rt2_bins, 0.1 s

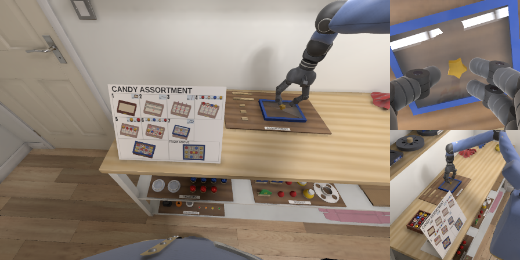R 805 -388 77, 1 2 -100, 27 96 2, 33, tips 0 -29 177, 15 27 178, -15 26 178. Base. Camera 134 3 554, 66 8 -74, 11 -99 -1

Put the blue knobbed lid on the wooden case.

0 128 128 127 129 128 127 199 128 128 128 128 128 128 128 128 128 128 128 128
